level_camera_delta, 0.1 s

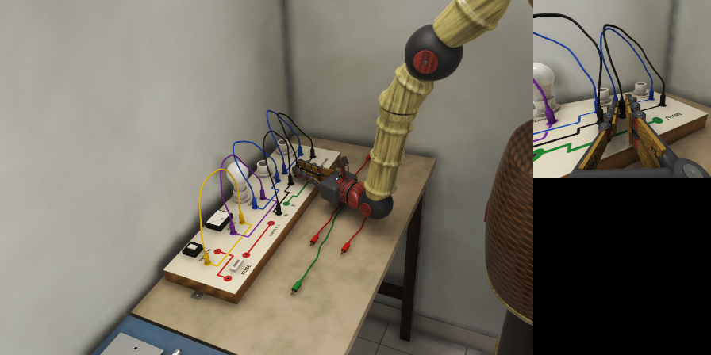R 24 815 1260, -64 7 77, 77 0 64, 12. Base. Camera 878, -5 55 83, 100 9 0

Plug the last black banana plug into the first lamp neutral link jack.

R500503500499500499488 B500500500
